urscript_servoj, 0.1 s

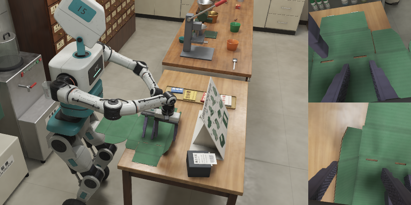R joints 88 17 -94 61 92 -87 -44, 572 -117 867, -3 0 -100, -100 3 3, 91. L joints 58 22 -74 86 88 -55 -41, 466 -87 820, -2 -69 -72, -100 3 0, 41. Torso joints 336. Base. Camera 795 -1432 2033, -18 80 -58, 97 23 2
servoj([1.5385, 0.2921, -1.6382, 1.0572, 1.6071, -1.5109, -0.7731]) # right
rq_move(73) # right
servoj([1.0197, 0.3869, -1.2869, 1.5006, 1.5305, -0.9592, -0.7084]) # left
rq_move(173) # left
set_torso([0.336])
set_base([0.000, 0.000, 0.0000])

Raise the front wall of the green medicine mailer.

servoj([1.5455, 0.3629, -1.6267, 1.2266, 1.6169, -1.5368, -0.6759]) # right
rq_move(76) # right
servoj([1.0136, 0.3767, -1.2994, 1.4812, 1.5135, -0.9541, -0.7044]) # left
set_torso([0.335])
set_base([0.000, 0.000, -0.0001])
